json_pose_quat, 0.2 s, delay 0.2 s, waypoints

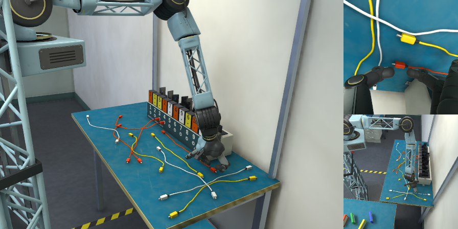R 617 -369 826, 34 0 -94, 12 99 4, 28, tips 0 -27 158, 30 125 157, 0 24 160, -30 125 157. Camera -369 -868 1493, 74 56 -37, 61 -79 4
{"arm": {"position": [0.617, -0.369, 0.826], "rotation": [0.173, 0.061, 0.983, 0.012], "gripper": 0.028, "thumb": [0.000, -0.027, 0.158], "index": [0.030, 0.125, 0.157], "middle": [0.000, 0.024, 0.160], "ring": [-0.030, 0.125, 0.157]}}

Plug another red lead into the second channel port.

{"arm": {"position": [0.616, -0.369, 0.817], "rotation": [0.174, 0.057, 0.983, 0.010], "gripper": 0.019, "thumb": [0.000, -0.026, 0.158], "index": [0.030, 0.124, 0.157], "middle": [0.000, 0.019, 0.160]}}
